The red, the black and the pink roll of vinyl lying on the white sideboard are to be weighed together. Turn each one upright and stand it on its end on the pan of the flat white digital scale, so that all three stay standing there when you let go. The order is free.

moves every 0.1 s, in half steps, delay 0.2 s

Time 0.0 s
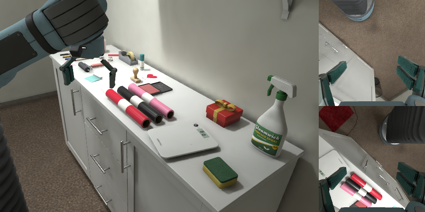C530 R454583423500600500401500515120e466522365 L316616514500600500401500515120e307577458

hold
R497500501
R489502508504504506500
R475504519509508518500
R460504532514514531500
R445500544518520545500
R431490558523528558500
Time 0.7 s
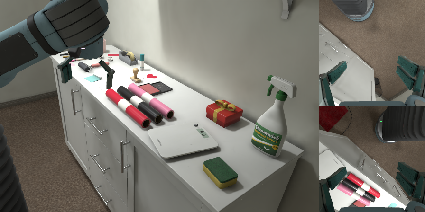C530 R450583426492600504402491519120e467523365 L316616514500600500401500515120e307577458

R422474573525534572500
R422452586525540586500
R429424599522548600500
R451398605519554614500e523620516
R485376613512558629500e518646518
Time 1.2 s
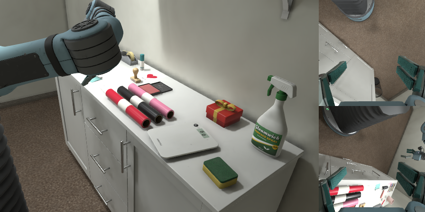C530 R432576444442574532436433537120e472536366 L316616514500600500401500515120e307577458

R530370611504556642500e504644529
R583374612496556658500
R636410609485550671500
R676460609471542691500
R682524605457526710500
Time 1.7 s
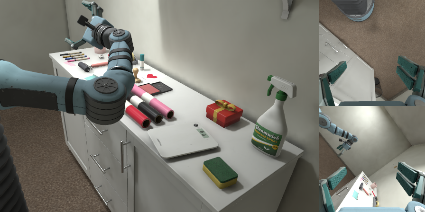C530 R439545471432484572559430540120e475566371 L316616514500600500401500515120e307577458

R647588599449504713500
R592632594447490708500
R536650589443490679500
R499640580434494621500
R487604554425494548500
